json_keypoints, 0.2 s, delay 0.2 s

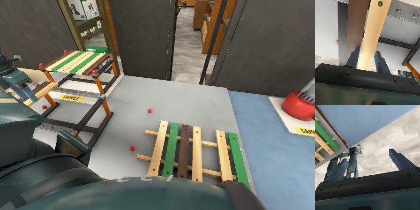R 329 -378 260, 0 0 -100, 0 -100 0, 110. L 182 705 170, 0 0 -100, 29 -96 0, 40. Base. Head 30 45. Camera 100 40 523, 62 35 -70, 49 -87 0
{"right": {"points": [329.1, -378.0, 379.7, 329.2, -313.1, 259.7, 329.1, -443.1, 259.7]}, "left": {"points": [182.1, 705.0, 290.0, 190.7, 676.4, 169.9, 173.2, 733.7, 170.0]}, "base": [0.0, 0.0, 0.000], "head": [0.517, 0.780]}

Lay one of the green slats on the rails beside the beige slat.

{"left": {"points": [191.7, 690.0, 312.6, 200.4, 661.4, 192.6, 182.9, 718.7, 192.6]}, "base": [0.1, 0.2, 0.000]}
